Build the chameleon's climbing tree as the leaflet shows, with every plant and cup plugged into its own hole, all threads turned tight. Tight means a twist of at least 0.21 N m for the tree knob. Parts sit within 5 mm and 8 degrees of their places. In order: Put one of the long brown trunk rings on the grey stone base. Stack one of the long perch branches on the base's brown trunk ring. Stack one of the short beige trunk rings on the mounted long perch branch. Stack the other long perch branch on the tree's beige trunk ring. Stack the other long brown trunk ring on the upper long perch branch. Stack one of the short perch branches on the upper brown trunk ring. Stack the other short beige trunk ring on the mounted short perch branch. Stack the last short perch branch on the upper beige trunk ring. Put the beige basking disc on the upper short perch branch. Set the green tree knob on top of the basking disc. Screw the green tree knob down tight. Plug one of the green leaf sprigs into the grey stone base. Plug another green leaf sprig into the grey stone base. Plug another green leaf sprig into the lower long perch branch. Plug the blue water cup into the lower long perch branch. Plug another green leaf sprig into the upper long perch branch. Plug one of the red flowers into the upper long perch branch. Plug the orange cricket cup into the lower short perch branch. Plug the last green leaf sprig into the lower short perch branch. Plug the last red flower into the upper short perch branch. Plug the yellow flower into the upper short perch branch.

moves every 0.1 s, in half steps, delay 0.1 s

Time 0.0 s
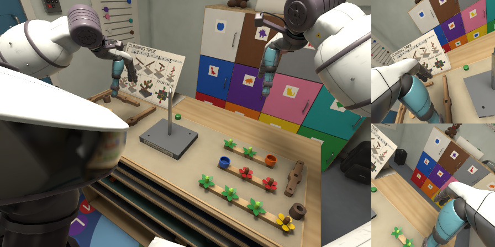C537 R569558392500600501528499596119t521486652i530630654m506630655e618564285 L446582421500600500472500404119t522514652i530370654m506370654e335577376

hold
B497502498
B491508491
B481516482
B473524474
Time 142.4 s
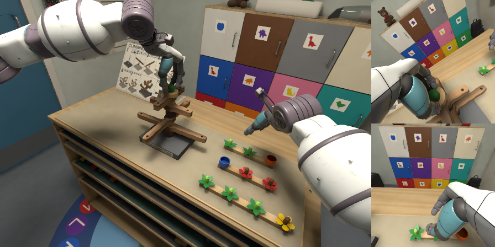C537 R570604387465587536571500570013t521535653i523581655m509555593e586576236 L491574408501600498454499411036t521470653i534414655m508414655e366551382

L502500500502398502500t500497500i500505500m501504500e594458488
L502498500502396502500t500495500i500506500m501506500e593430474
L500498500502402504500i500506500e591410462
L500494500504412504500t500496500i500506500m500506500e581422460
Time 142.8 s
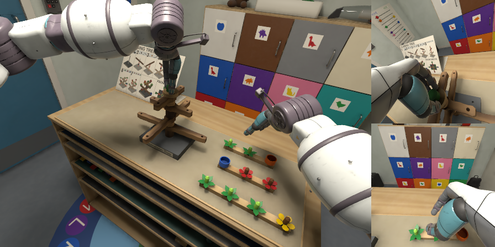C537 R570604388465587535571500570013t521535653i523581655m509555593e586576236 L492574408502600499525498403028t522467653i534419655m509418655e382541380

L498494500504436504500t500496500i500502499m500502499
L498498500502468502500t500498499i499503499m499503498
L498500500500508502500t500493498i499505498m499506497e494492497
L498498500500550500500t501488497i498507498m499508497e453494505
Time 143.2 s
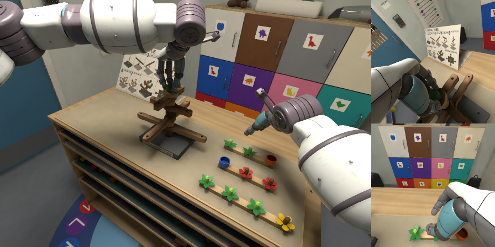C537 R570604388465587535571500570013t521535653i523581655m509555593e586576236 L492574408501600500557499418025t521465653i534421655m509419655e394531375

L498496500500584500500i499507498
L498496500500604500500t501488497i499507498e394520517
L498498500500612498500
L498496498500614498500t500488497e394546517
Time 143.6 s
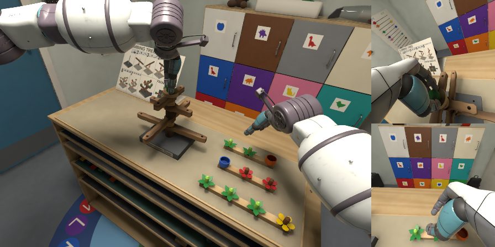C537 R570604387465587536571500570013t521535653i523581655m509555593e586576236 L492574408499600500500500400022t522464653i534422654m509421654e380532377

L498496500498610496500
L500496500498602496500e428554512
L500496500498596496500
L500496500498594498500
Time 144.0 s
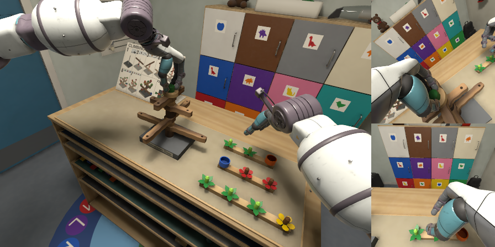C537 R570604388465587536571500570013t521535653i523581655m509555593e586576236 L491574408499600500431499427022t522464653i534422654m509421654e363542380

L500496500498592498500e491554513
L500496500498590498500
L502496498498588498500
L502496498498588498500t500489497m500506498e562580519
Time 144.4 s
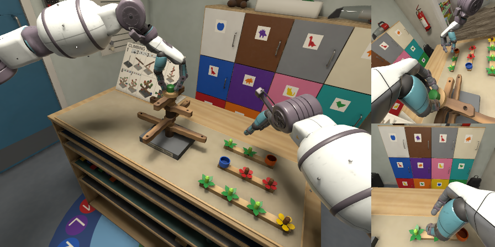C537 R570604388465587536571500570013t521535653i523581655m509555593e586576236 L491574408499600501400499492022t522464653i534422654m509421654e362556383

L502496498498588500500t500495499i500503499m500503499e585578517
L502496498498588500500t500499500i500499500m500499500
L502496496498564500500t500501500
Li500499500m500499500
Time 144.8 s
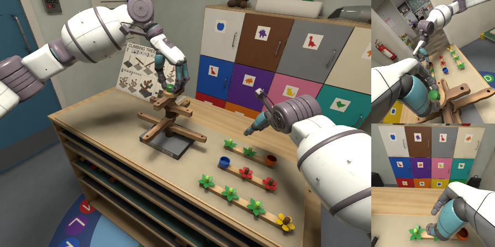C537 R570604388465587535571500570013t521535653i523581655m509555593e586576236 L492574408501600500411501545025t522466653i534421654m509420655e374567385

L498498500500482504500i500498500m500498500e484490498
L498500500502442504500t499499499i500497500m500497500
L500498500502416502500t500502499i500495500m500495500e420468493
L500500498500408500500
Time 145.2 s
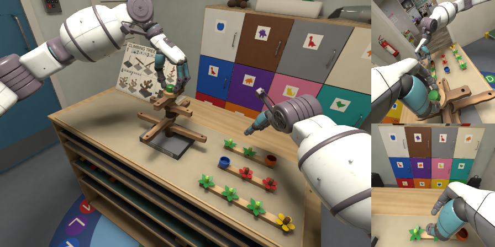C537 R570604388465587536571500570013t521535653i523581655m509555593e586576236 L492574408499600500403499526029t521467653i534419654m509418654e373566385

L498498498500406498500t501503500i500498500m500498500e439456489
L500502498500406498500t500501500i500498500m500499500
L500500500502406498500
L502500500502408500500e496438485
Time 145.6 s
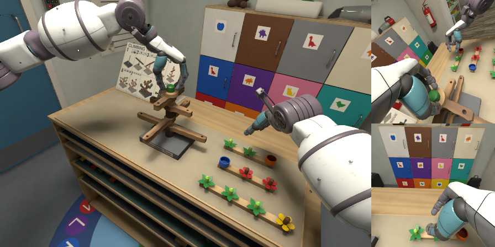C537 R570604387465587536571500570013t521535653i523581655m509555593e586576236 L491574407500600499408499460035t522470653i534415654m509415655e361557383

L500500500502408500500t500500501
L500498500502408500500e534434486
L500500500502400500500
L500500500502392502500t500498500i500501500m500502500
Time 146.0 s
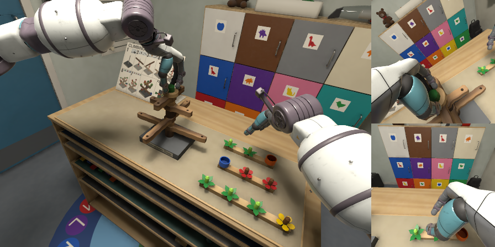C537 R570604387465587536571500570013t521535653i523581655m509555593e586576236 L491574408500600499452499413035t522470653i534415654m509414655e364545381

L502502500502386502500t500495500i500504500m500505500e602452485
L504500500504386504500t500494500
L502498500504394504500t500495500i500504500m500505500e609458476
L500500500502410504500t500495500i500504500m500505500e591462474
